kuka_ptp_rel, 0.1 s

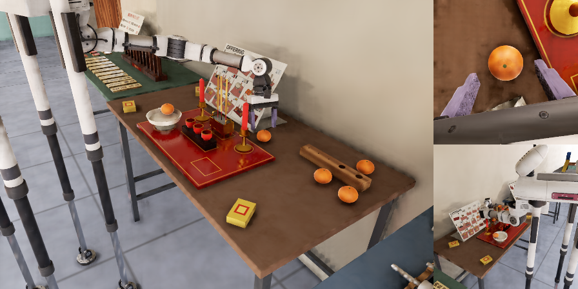R joints 23 78 88 58 91 75 44, 603 -568 61, -15 -21 -97, -83 56 0, 78. Torso joints 681. Base. Camera -406 -1113 631, 69 53 -50, 61 -79 1

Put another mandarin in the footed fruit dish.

PTP_REL {A1 0.75, A2 -0.68, A3 0.26, A4 -1.25, A5 0.17, A6 -0.72, A7 0.54}
GRIP(49.4)
